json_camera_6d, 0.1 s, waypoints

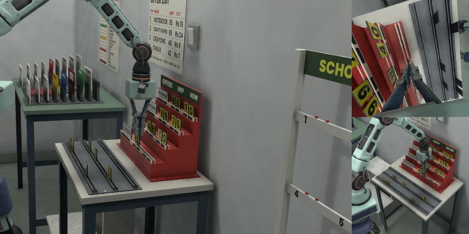R -132 48 1665, -6 97 23, -92 3 -38, 3. Base. Camera 572, 5 -97 -24
{"arm": {"position": [-0.132, 0.048, 1.665], "rotation": [0.375, 0.241, -0.895, -0.925, 0.030, -0.380], "gripper": 0.003}, "base": [0.000, 0.000, 0.000]}

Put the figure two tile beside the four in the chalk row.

{"arm": {"position": [-0.127, 0.051, 1.667], "rotation": [0.373, 0.235, -0.898, -0.926, 0.040, -0.374], "gripper": 0.000}, "base": [0.000, 0.000, 0.001]}
